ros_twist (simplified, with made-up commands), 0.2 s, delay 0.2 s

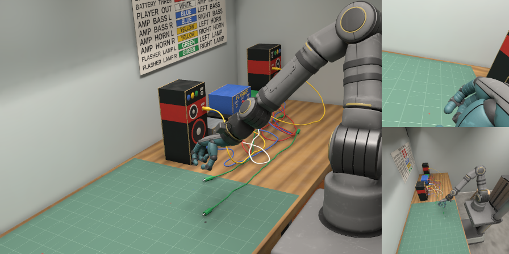R 469 -28 131, 21 47 -85, 91 -42 0, 10, tips 14 23 90, 14 56 92, 6 36 62. Base. Camera -139 882 664, 53 -77 -35, -84 -54 -7

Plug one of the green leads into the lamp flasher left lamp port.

twist: {linear: {x: -0.040, y: -0.055, z: -0.136}, angular: {x: 0.01, y: -0.05, z: 0.57}}
gripper: {position: 0.010}
thumb: {thumb_x: 0.000, thumb_y: 0.000, thumb_z: 0.000}
index: {index_x: 0.000, index_y: 0.000, index_z: 0.000}
middle: {middle_x: 0.000, middle_y: 0.000, middle_z: 0.000}
cmd_vel: {linear: {x: 0.000, y: 0.000}, angular: {z: 0.00}}
